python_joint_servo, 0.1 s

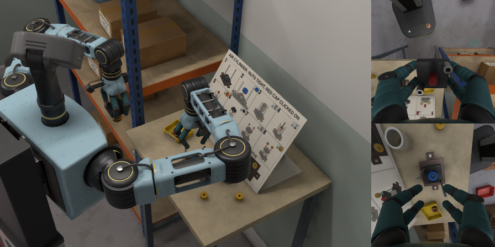R joints 94 36 -95 104 92 -84 -89, 457 -96 122, 2 4 -100, -92 39 0, 38, tips 19 -27 131, 19 27 131, -19 27 131, -19 -27 131. L joints 92 50 -77 133 101 -99 -21, 329 134 194, 0 0 -100, 25 97 0, 52, tips 19 33 131, 19 -35 131, -19 -35 131, -19 34 131. Torso joints 658. Base. Camera -340 -859 1255, 51 51 -69, 71 -70 1
right.servo_j([1.635, 0.626, -1.654, 1.810, 1.604, -1.473, -1.556])
right.gripper.move(0.038)
right.move_thumb(0.019, -0.027, 0.131)
right.move_index(0.019, 0.027, 0.131)
right.move_middle(-0.019, 0.027, 0.131)
right.move_ring(-0.019, -0.027, 0.131)
left.servo_j([1.609, 0.872, -1.349, 2.317, 1.763, -1.736, -0.363])
left.gripper.move(0.052)
left.move_thumb(0.019, 0.033, 0.131)
left.move_index(0.019, -0.035, 0.131)
left.move_middle(-0.019, -0.035, 0.131)
left.move_ring(-0.019, 0.034, 0.131)
torso.move(0.658)
base.move(0.000, 0.000, 0.000)

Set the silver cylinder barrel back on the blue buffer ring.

right.servo_j([1.697, 0.663, -1.604, 1.796, 1.674, -1.564, -1.439])
right.move_thumb(0.019, -0.028, 0.131)
right.move_ring(-0.019, -0.027, 0.132)
left.servo_j([1.611, 0.870, -1.348, 2.316, 1.765, -1.738, -0.362])
left.gripper.move(0.037)
left.move_thumb(0.019, 0.018, 0.128)
left.move_index(0.019, -0.010, 0.125)
left.move_middle(-0.019, -0.009, 0.125)
left.move_ring(-0.019, 0.010, 0.125)
